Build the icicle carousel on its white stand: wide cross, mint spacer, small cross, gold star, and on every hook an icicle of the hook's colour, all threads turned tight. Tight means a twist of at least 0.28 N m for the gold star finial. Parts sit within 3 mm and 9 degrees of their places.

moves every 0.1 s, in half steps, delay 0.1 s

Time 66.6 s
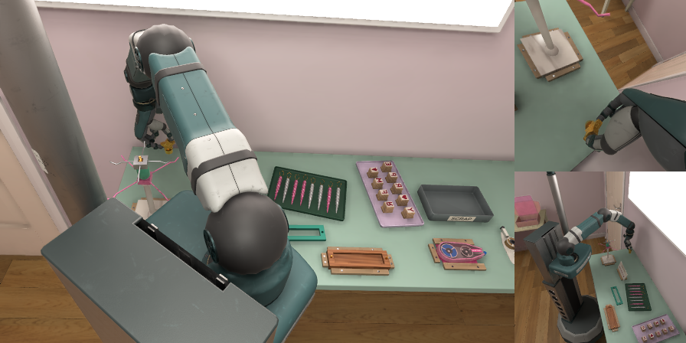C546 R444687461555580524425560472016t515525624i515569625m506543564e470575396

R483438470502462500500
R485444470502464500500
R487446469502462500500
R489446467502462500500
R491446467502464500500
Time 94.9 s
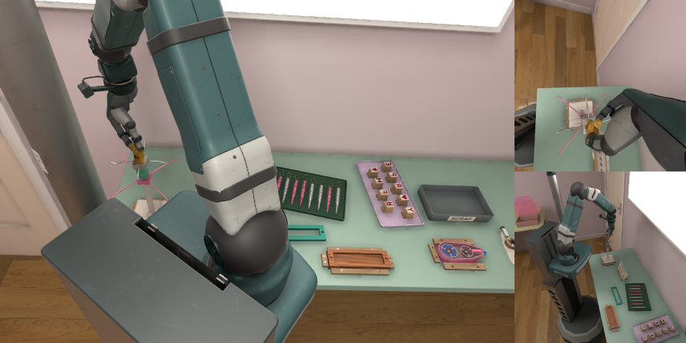C546 R443647410541580456446560558016t515525624i517568625m506544565e482535362

R512500505500582500500
R516500503500602500500
R516500501500610500500
R516500498500610500500t506533487
R514500495500608500500
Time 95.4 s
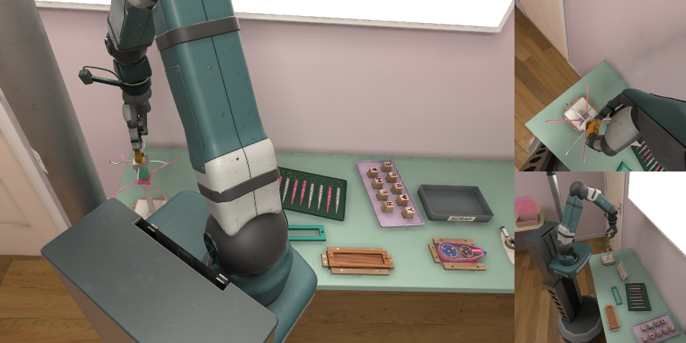C546 R444647411494580440508560579017t514525624i518568625m506545563e487532360

R513500493500606500500
R511500491500604500500
R509500489500600500500
R507500489500598500500
R503500486500598500500
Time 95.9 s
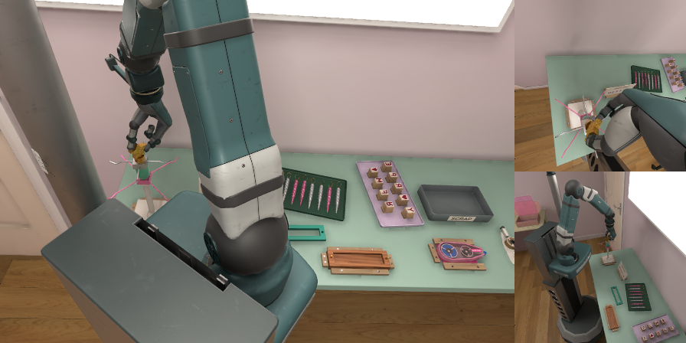C546 R446647410447580472570560538017t515525624i518568625m506545563e490529354

R501500486500596500500t507534487i503466486
R499500488500594500500
R497500488498594500500
R495500489498590500500
R495500491500574500500
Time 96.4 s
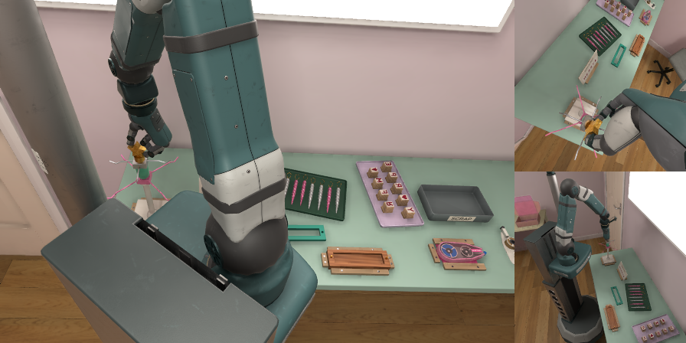C546 R445647408444580523574560469017t517524624i516568625m506545563e490527349

R497500494500554500500
R498500498500528500500
R500500500
hold
hold
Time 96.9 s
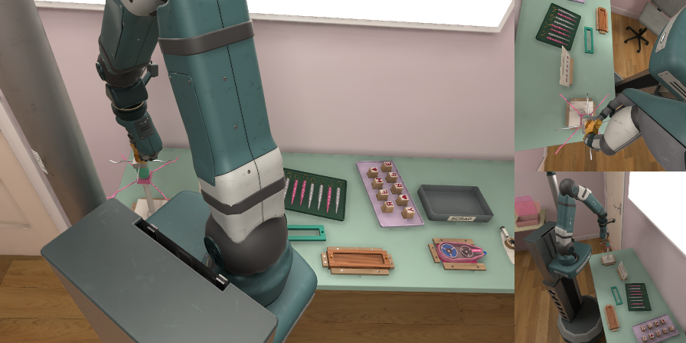C546 R445647408455580540560560447018t518524624i516569625m506545563e489527349

Rt502525492i503476492
Rt501507498i501493498
Rt500499500i500501500
Rt500497500i500503500
Rt500494500i500505500m500500501
Rt499492500i500508500m500499505
Rt499495500m500500506
Rt498498500i499502500m500500506
R502500500500496500500t498501500m500500506
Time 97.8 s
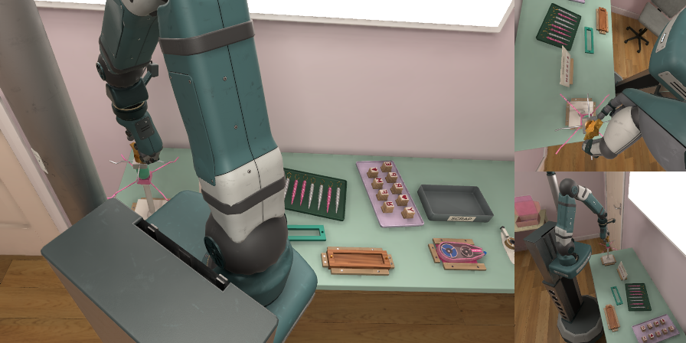C546 R445647408455580540560561447030t516516624i516578625m506544569e490527349

R504500502500478500500t499501500m500499505
R503500506500454500500
R505500509500432500500m500500502
R505500511500416500500
R503500512500408500500
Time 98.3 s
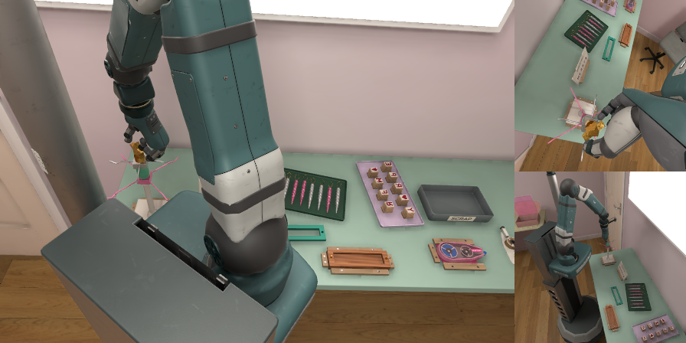C546 R446647408441580514578560481028t515517624i515577625m506544574e491528350

R501500514500406500500
R499500514500404500500
R497500512500402500500
R493498511500402500500
R491498511502400500500
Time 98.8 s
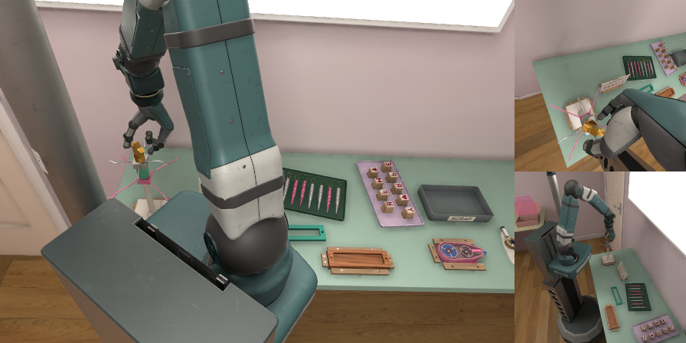C546 R445647410453580463563560549028t515517624i515577625m506544574e489530356

R489500509502398500500
R487500507500396500500
R486500505500392500500
R484500501500392500500
R484500497500390500500
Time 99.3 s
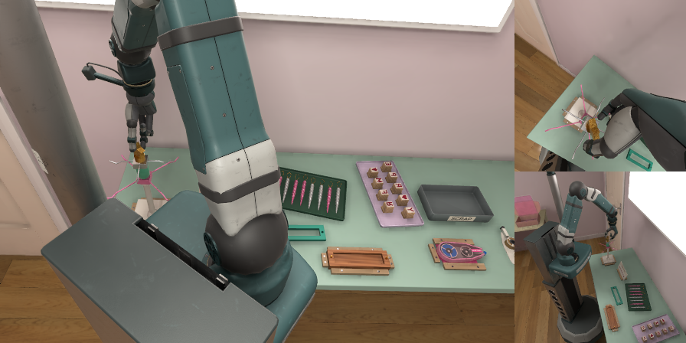C546 R444647411505580440493560580028t515517624i515577625m506544574e485533361

R486500495500392500500
R490500495500410500500
R494500495500436500500
R496500496500466500500
hold
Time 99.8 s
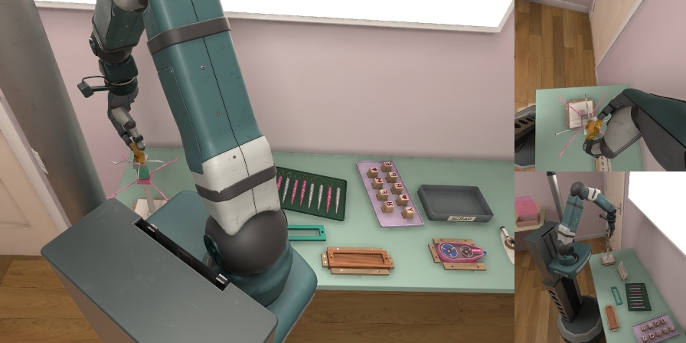C546 R442647410543580458443560556028t515517624i515577625m506544574e481535362

hold
R502498500t500501500i500498500
Rt500505500i500495500
Ri500495500
Rt500504500i500495500
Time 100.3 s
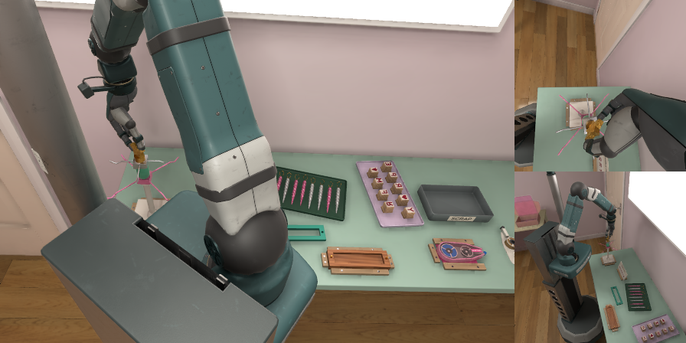C546 R443647410543580458443560555023t515520624i515573625m506544574e481535362

Rt500504500i500495500
Ri500499500
Rt499504500
Rt500506499i501491498
Rt501519495i503477494m500500497
Rt503531489i505466487
Rt504534487i506465485m500500497
Rt504534487i505465485m500500497
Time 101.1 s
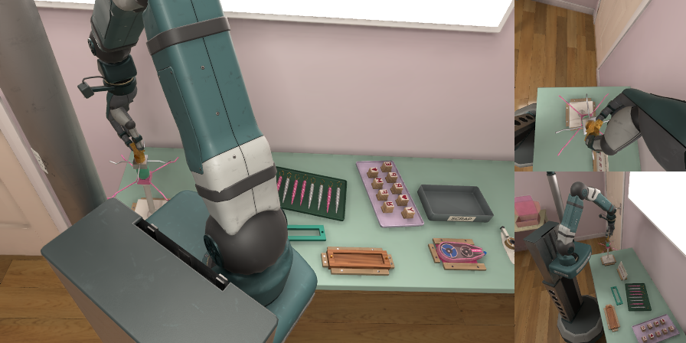C546 R443647410543580458443560556016t515525624i516568625m506544571e481535362

Rm500500497
Rm500500497
Rt504534486m500500497
hold
Rm500500497
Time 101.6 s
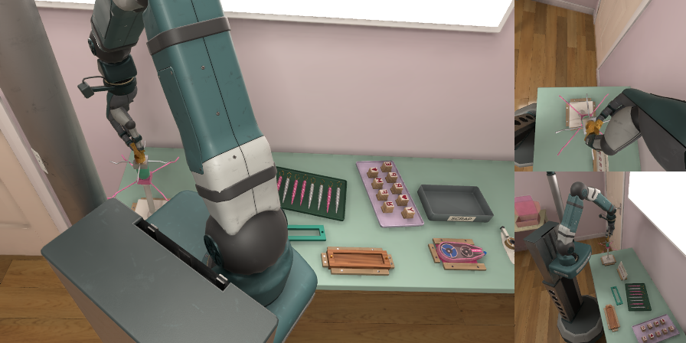C546 R443647410543580458443560556016t516525624i515568625m506544567e481535362

R502502500500516500500
R506502503500542500500m500500497
R510500505500570500500
R514500505500594500500
R516502503500608500500m500501499
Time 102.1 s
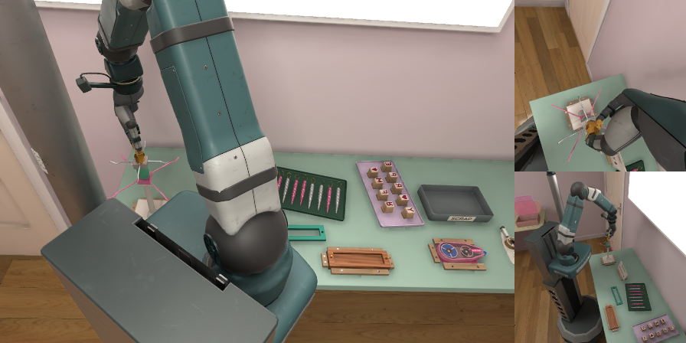C546 R443647411519580443476560576016t515525624i515568625m506544563e484534362

R516502499500610500500
R516500496500608500500
R515500493500606500500
R513502491500604500500
R511502489500602500500
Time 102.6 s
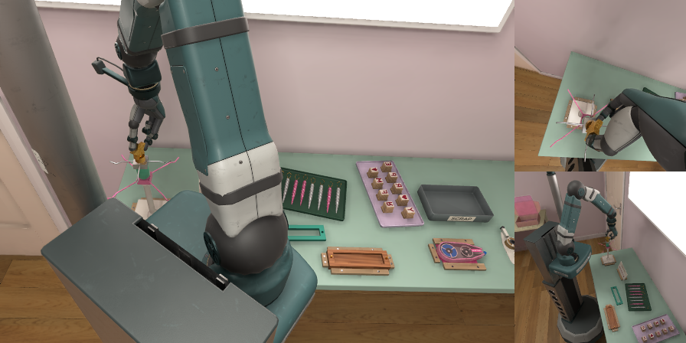C546 R445647410461580454551560562016t515525624i515568625m506545563e489530357

R507502487500602500500
R505500486500598500500
R501500486498596500500
R499502486498596500500
R497502486500594500500
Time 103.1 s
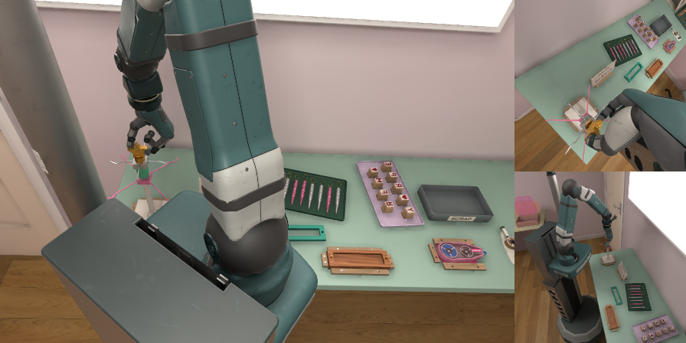C546 R446647409440580503580560496016t515525624i515568625m506545563e491528351

R495500486500592500500
R495500489500572500500
R496502496500542500500
R498502498500524500500
R498500498500518500500
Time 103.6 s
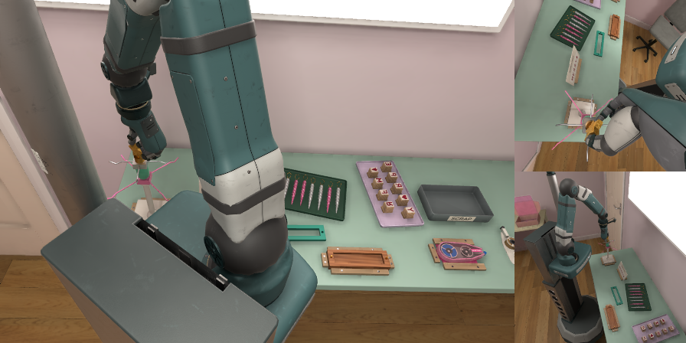C546 R445647408450579535565561455017t515525624i515568625m506545563e490527349

R498500498498516500500
R498500500500516500500
R498502500500512500500
hold
hold
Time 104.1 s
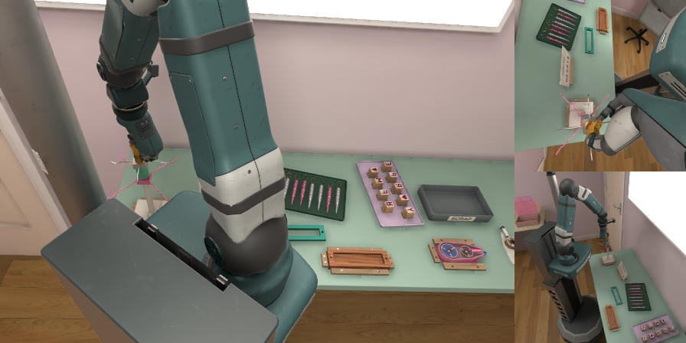C546 R445647408455580540560560447017t515525624i515568625m506545563e489528349

Rt503525492i503475492
Rt501507499i501492499
Rt500499500i500501500
Rt500497500i501503500
Rt500494500i501505500m500500501
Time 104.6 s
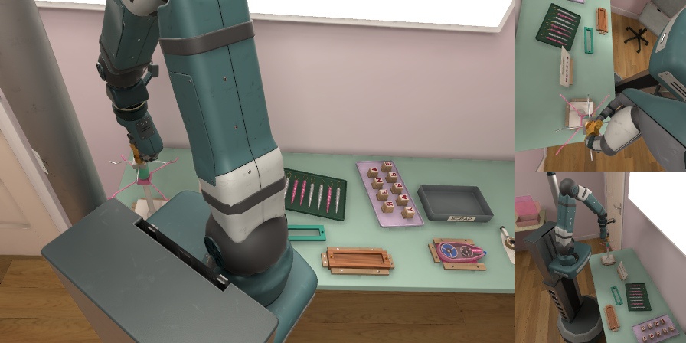C546 R445647408455580540560560447020t515522624i515571625m506545563e489528349

Rt500492500i501508500m500499505
Rt500494500i500507500m500498507
Rt500498500i500502500m500498508
R500498500500496500500m500500506
R502498502500478500500t500501500m500501504
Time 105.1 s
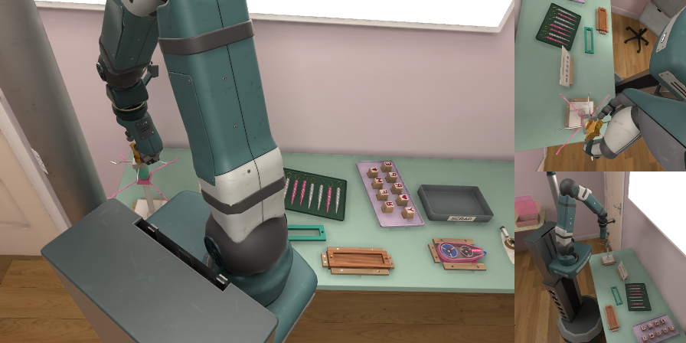C546 R445648408454580539560560448029t515516624i516577626m506543572e489528349

R506500505500454500500t500501500
R507500509500432500500m500500502
R505500513500416500500m500500501
R503500512500408500500
R501500512500404500500
